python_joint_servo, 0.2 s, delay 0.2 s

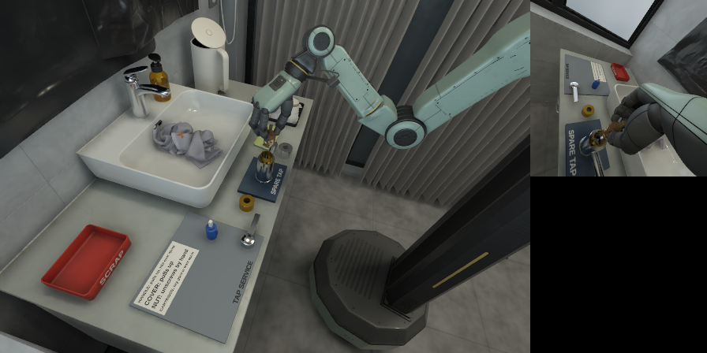R joints -14 19 108 27 -99 -36, 571 234 209, 0 0 -100, 47 88 0, 20, tips 21 36 148, 31 75 150, 7 74 150, -14 52 67. Torso joints 718. Base. Camera 316 792 684, 28 -62 -74, -86 -50 10
arm.servo_j([-0.253, 0.339, 1.887, 0.467, -1.734, -0.629])
arm.gripper.move(0.020)
arm.move_thumb(0.021, 0.036, 0.148)
arm.move_index(0.031, 0.075, 0.150)
arm.move_middle(0.007, 0.074, 0.150)
arm.move_ring(-0.014, 0.052, 0.067)
torso.move(0.718)
base.move(0.000, 0.000, 0.000)

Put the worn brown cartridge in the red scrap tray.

arm.servo_j([-0.256, 0.339, 1.886, 0.465, -1.734, -0.626])
arm.gripper.move(0.004)
arm.move_thumb(0.024, 0.061, 0.140)
arm.move_index(0.028, 0.059, 0.145)
arm.move_middle(0.007, 0.062, 0.144)
base.move(0.037, 0.002, 0.093)
